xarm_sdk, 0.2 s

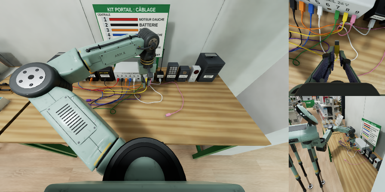R 662 -9 109, 8 2 -100, 20 -98 0, 14. Base. Head 0 50. Camera 233 0 505, 64 0 -77, 0 -100 0
arm.set_servo_cartesian([662.5, -9.0, 109.3, -179.8, -4.7, 11.4])
arm.set_gripper_position(98)
base.move(0.0, 0.0, 0.0)
head.move(0.1, 50.3)

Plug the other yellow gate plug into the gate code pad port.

arm.set_servo_cartesian([672.7, -48.1, 100.0, -180.1, -5.1, 5.4])
arm.set_gripper_position(0)
base.move(0.1, 0.0, 0.0)
